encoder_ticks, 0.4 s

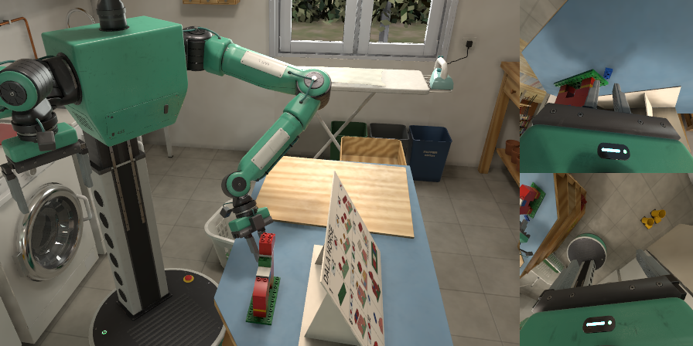R joints 124 74 -107 122 -74 98 -132, 445 -369 412, 0 0 -100, 0 -100 0, 110. L joints 78 24 -121 108 -154 64 -74, 549 67 49, 56 -6 -83, 11 99 0, 25. Torso joints 780. Base. Camera 1193 -569 840, -62 60 -50, 71 71 -2
3454,2885,826,3439,1203,3158,549,110,2935,2326,668,3281,301,2781,1205,25,780,0,0,2048

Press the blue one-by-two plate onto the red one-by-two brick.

3454,2885,826,3439,1203,3158,549,110,2913,2317,658,3245,282,2758,1199,25,780,0,0,2048
